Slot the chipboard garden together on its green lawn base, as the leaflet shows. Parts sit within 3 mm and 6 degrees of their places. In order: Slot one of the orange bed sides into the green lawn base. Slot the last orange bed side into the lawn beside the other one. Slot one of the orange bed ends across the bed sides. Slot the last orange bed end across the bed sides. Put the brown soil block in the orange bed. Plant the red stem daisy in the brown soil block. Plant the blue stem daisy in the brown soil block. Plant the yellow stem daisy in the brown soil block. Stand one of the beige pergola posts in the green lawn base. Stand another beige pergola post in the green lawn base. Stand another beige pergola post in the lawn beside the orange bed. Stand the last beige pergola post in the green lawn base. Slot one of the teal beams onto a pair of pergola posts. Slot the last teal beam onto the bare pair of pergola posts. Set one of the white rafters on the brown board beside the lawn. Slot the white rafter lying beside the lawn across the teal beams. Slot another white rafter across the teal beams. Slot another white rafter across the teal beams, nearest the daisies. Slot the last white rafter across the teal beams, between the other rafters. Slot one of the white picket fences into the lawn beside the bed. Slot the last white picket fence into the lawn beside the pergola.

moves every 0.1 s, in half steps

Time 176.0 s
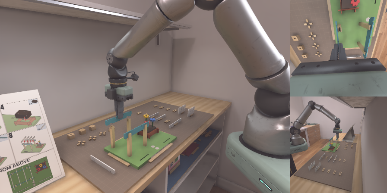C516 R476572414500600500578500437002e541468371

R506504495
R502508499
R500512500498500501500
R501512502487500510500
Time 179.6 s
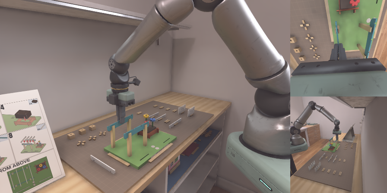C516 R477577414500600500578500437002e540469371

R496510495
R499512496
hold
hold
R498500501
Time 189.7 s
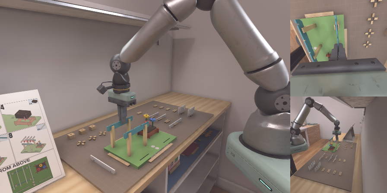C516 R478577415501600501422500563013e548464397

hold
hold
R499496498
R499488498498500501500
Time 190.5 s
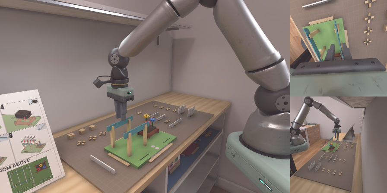C516 R477571411500600500433500575023e550462394

R486482460500550500500
R485488458500552500500
R483492460500554500500
R482496458500554500500
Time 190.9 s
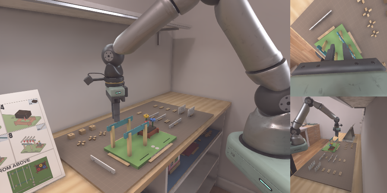C516 R473569402500600500468500595023e549462388

R484498457500554500500
R484502457500554500500
R483506460500554500500
R485512458500554500500
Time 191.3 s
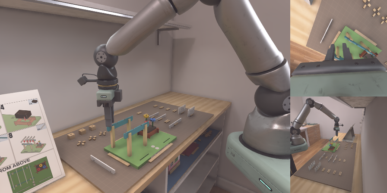C516 R470570393500600500509500600023e546464381

R485516458500552500500
R484524457500552500500
R482536458500552500500
R485550461500550500500
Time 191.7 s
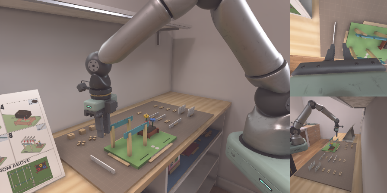C516 R466576384501600500547499588023e542467374

R488562466500542500500
R491568479498528501500
R495562491498514501500
R500544497
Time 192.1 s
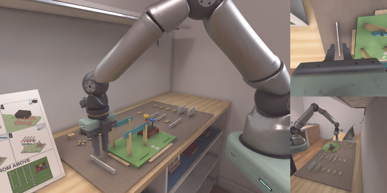C516 R464590380500600500563500578023e535474370

R502526499
R500512500
hold
hold
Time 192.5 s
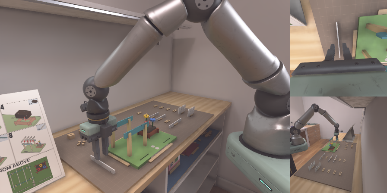C516 R465592380500600500562500578023e533476370

R500516500
R500532500
R500536500
R500528500
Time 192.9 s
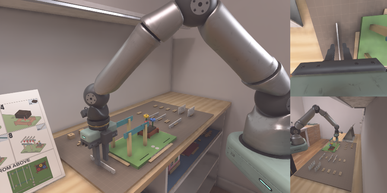C516 R464598380500600500562500578023e531478370

R500514500
hold
R500500500
R500500500501500502478
hold
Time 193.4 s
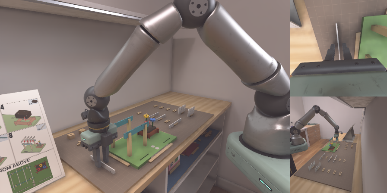C516 R464599380500600500562500578023e530479370

R500500500
hold
R500494500
R500482500
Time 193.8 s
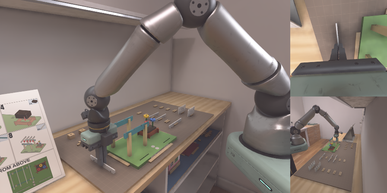C516 R464599380500600500562500578002e531479370

R500464500
R498446501
R502440503
R506448508
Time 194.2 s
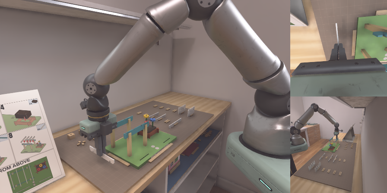C516 R465588380499600500562500578002e535474370

R516450520
R527438537
R533432545
R537436547
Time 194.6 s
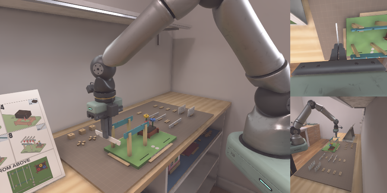C516 R470575387499600500562500578002e544466374

R533452542
R527474535500500497500
R516496523
R506510511
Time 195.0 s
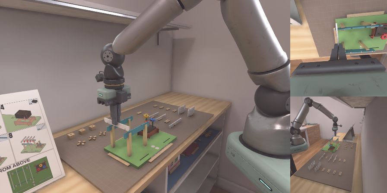C516 R476569394500600500562500578002e550461377

R501514502
hold
hold
hold
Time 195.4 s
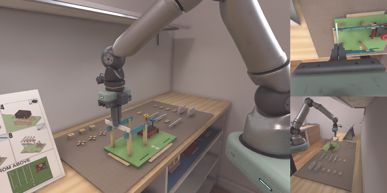C516 R476571395500600500562500578002e549462377

R500502500507500509500
R500504500512500516500
R502510499509500511500
R500518500
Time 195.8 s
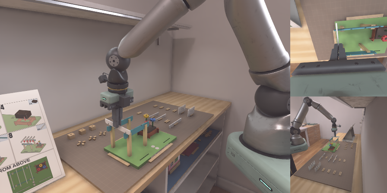C516 R476572395493600506562500578002e551460375

R498516501496500495500
R500514500493500491500
R500516500493500491500
R500514500494500492500
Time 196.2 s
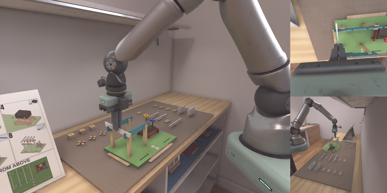C516 R476574395497600502562500578002e548462376

R501514502495500494500
hold
hold
hold
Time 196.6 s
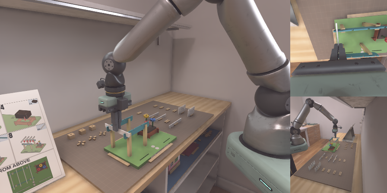C516 R476575395500600500563500578002e547463377

R500500500500500500500
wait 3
R500502500500500500520
hold
hold
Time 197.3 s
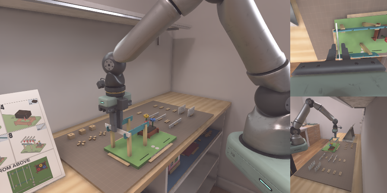C516 R476575395500600500563500578022e547463377

hold
R500498500
R500490500
R502480503499502498500
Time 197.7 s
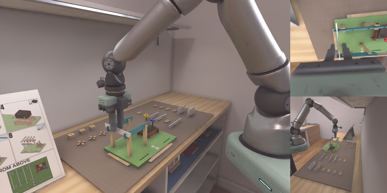C516 R476574395500600500563500578022e547463377

R516470518499512498500
R535466538500524500500
R556472558500536500500
R567486569500546500500
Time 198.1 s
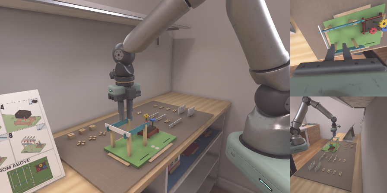C516 R485568404500600500578500563022e554458379

R572498575500552500500
R573504577500552500500
R573510580502552499500
R573514580502550499500
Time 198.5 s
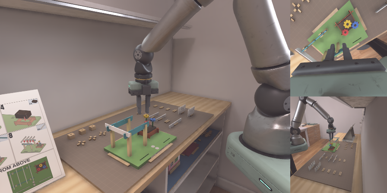C516 R501569422500600500596500527022e561455383

R575518579500550500500
R573520580500552500500
R572522578500552500500
R572526578500550500500
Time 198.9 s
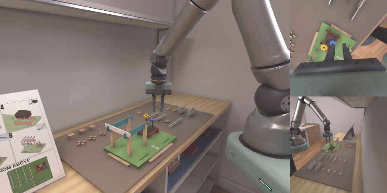C516 R517574439499600500599501488022e563454389

R573530577500550500500
R573534577502550499500
R569538575502548499500
R566542570500546500500
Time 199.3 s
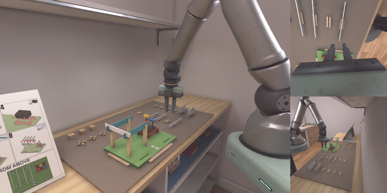C516 R533582456500600500588500452022e559457397

R553546558500538500500
R539546543500528500500
R521538524500516500500
R509526508
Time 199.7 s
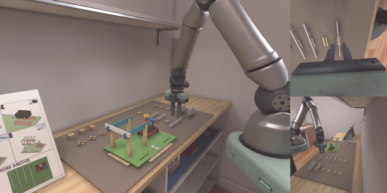C516 R541591464500600500578500437022e554462406

R503514500
R500506500
hold
hold
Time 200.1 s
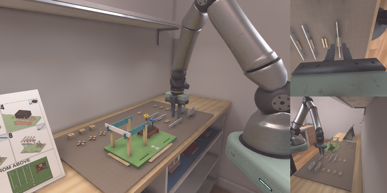C516 R541592464500600500578500437022e553463408

R500516500
R501534502
R501536502
R500526500
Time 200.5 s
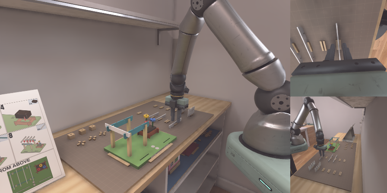C516 R541598464500600500578500437022e551466411

R500514500
R500506500500500500478
R500500500
hold
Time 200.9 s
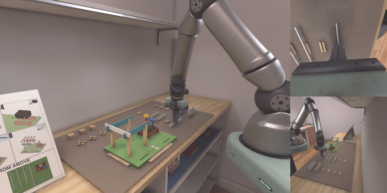C516 R541599464500600500578500437002e550467412

hold
R500498500
R500484500
R500468500
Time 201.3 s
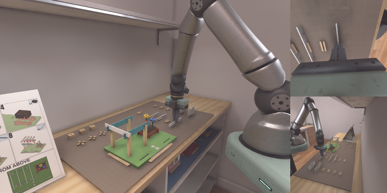C516 R541597464500600500578500437002e551466411

R499454498
R492448493500494500500
R476450476500480500500
R459454458500466500500
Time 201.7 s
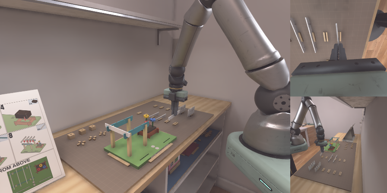C516 R537586460499600500584501446002e555461404

R447456445502454499500
R440456437500448500500
R435458434499446498500
R436462436499446498500
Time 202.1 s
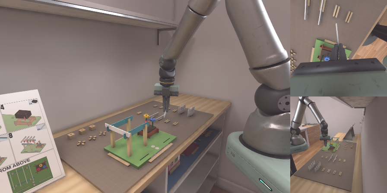C516 R524577447500600500598500483002e561456394

R436466436500444500500
R436466436500444500500
R435468434500446500500
R435472434498446501500
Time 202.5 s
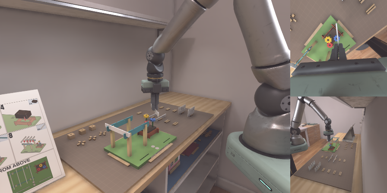C516 R510569432500600501597500525002e564454388

R438476434498446501500
R436478436500446500500
R436484436500446500500
R438492437500448500500
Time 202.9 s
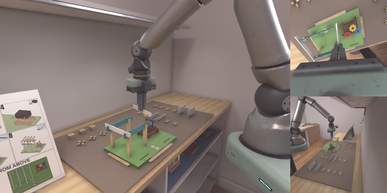C516 R496565418500600500578500562002e563454385

R447508445500454500500
R458522457500464500500
R477528477498480501500
R492524493
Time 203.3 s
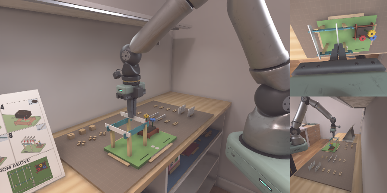C516 R488570410500600500563500578002e557457383

R501514502
hold
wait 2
R500502500
R499504498
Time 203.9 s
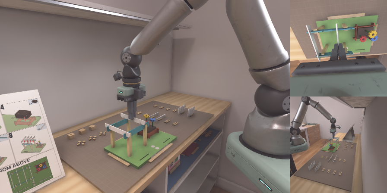C516 R488571410500600500563500578002e556458384

R497514500
R500524500
R501524502
R500518500
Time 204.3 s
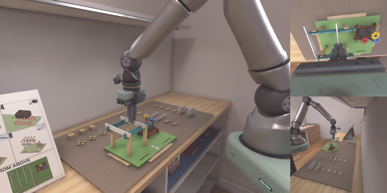C516 R488575410500600500563500578002e554459384

R500512500
hold
hold
R500500500
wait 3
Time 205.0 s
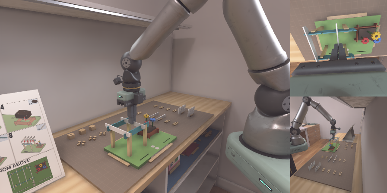C516 R488575410500600500563500578002e553459384

R500500500500500500520
hold
hold
hold
R500496500
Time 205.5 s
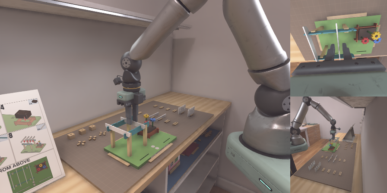C516 R488575410500600500563500578022e553459384

R500486500
R506476511500506500500
R517468535500522500500
R527472557500538500500
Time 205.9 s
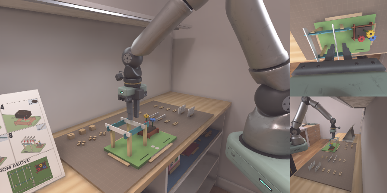C516 R490570414500600500568500573022e556457384

R534486575500548500500
R537502583500554500500
R541512585500556500500
R541516585500556500500
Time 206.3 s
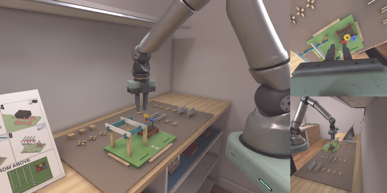C516 R498570431500600500591500541022e557457389

R540518586500554500500
R540522586500554500500
R540526583502556499500
R540528583502556499500
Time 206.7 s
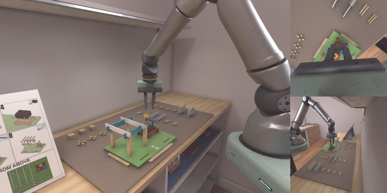C516 R507574450500600500600500499022e553460395

R538530584500554500500
R540534586500554500500
R540540583500554500500
R538542577500550500500
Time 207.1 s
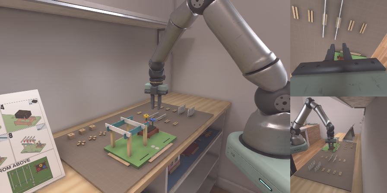C516 R516582469500600500591500458022e546467405

R531542565500542500500
R522540547501530502500
R511532524501516502500
R503522508502506499500
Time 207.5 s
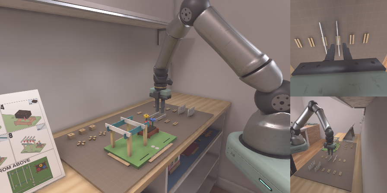C516 R521590479500600500578500438022e542474413

R501510502502502499500
R500502500
hold
hold
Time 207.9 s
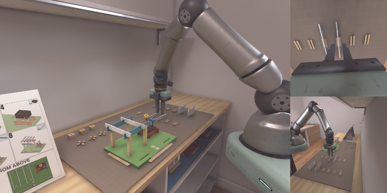C516 R521592479500600500578500437022e541474413

R500518500
R501534502
R500536503
R500528500
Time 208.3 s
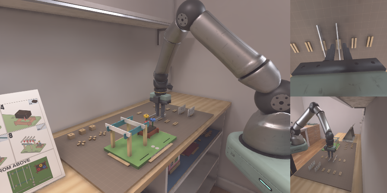C516 R521597480500600500578500437022e540477416

R500516500
R500506500500500500478
hold
hold
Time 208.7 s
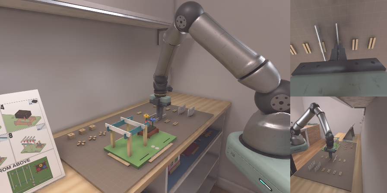C516 R521600480500600500578500437002e539478416

hold
R500498500
R500484500
R500466500
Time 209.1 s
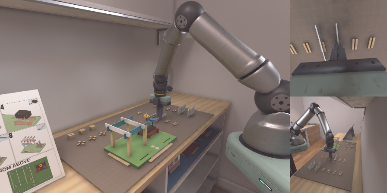C516 R521598480500600500578500437002e539478416

R499442496500496500500
R494422487500490500500
R484418464500474500500
R475426443500458500500
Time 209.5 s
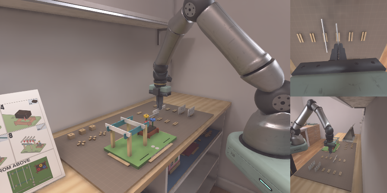C516 R520583476500600500584501445002e545469409

R471440431499450498500
R470454430499448498500
R469464428500448500500
R469470428500448500500
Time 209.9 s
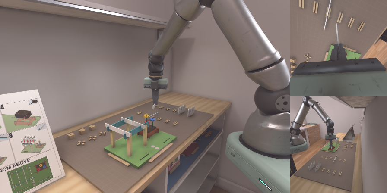C516 R513572460500600501598500481002e554460398

R467474426500446500500
R467480426499446498500
R469482428499448498500
R469486428498448501500
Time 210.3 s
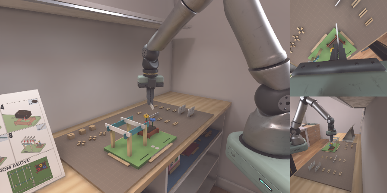C516 R506567444501600500597499522002e559456392

R469488428498446501500
R469492428500446500500
R467498426500448500500
R470504430500450500500
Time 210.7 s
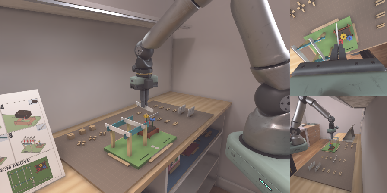C516 R499565428500600500580500560002e562455388

R474512441500458500500
R481520456500468500500
R489524476497482500500
R497524492498494501500
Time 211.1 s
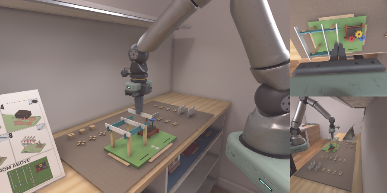C516 R495569418500600500563500578002e559456386

R500514500500498500500
hold
hold
hold
R498500501
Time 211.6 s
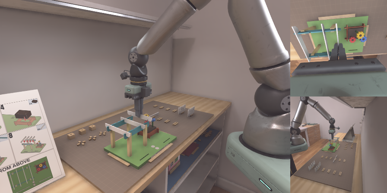C516 R495571418500600500562500578002e558456387

R498504501
R498514501
R500524500
R500524500
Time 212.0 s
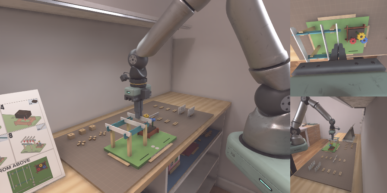C516 R494574418500600500562500578002e557457387

R502518499
R502514499
hold
hold
R500500500
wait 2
